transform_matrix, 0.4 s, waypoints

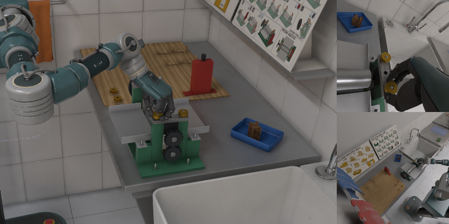R 414 -374 1029, 0 2 -100, 81 -59 -1, 19, tips 14 29 124, 24 63 125, 5 64 126, -10 43 56, -22 42 51. Base. Camera -18 -1477 1739, 33 79 -51, 93 -36 6
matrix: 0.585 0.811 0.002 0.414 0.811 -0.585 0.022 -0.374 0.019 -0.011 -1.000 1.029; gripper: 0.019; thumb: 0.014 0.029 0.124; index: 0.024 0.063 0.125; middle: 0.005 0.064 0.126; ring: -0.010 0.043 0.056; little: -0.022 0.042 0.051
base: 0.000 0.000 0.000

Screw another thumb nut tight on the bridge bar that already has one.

matrix: 1.000 0.019 -0.005 0.414 0.019 -1.000 0.011 -0.375 -0.004 -0.011 -1.000 1.029; gripper: 0.004; thumb: 0.018 0.056 0.114; index: 0.022 0.050 0.121; middle: 0.005 0.050 0.120; ring: -0.011 0.042 0.056
